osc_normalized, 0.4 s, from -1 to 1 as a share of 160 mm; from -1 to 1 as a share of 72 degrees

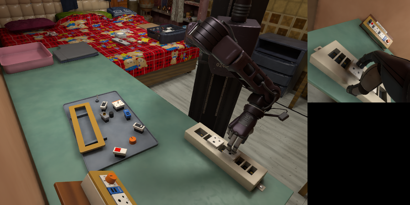R 449 61 69, 0 0 -100, 81 -58 0, 55, tips 13 6 104, 20 73 105, 5 73 105, -9 34 51, -18 34 46. Base. Camera 976 -116 568, -79 -20 -58, -27 96 4

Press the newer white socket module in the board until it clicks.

[-0.012, 0.003, -0.083, 0.000, 0.000, 0.000, -0.35, 0.000, 0.000, 0.000, 0.000, 0.000, 0.000, 0.000, 0.000, 0.000, 0.000, 0.006, 0.026, -0.005, 0.001, 0.015, 0.000, 0.000, 0.000]
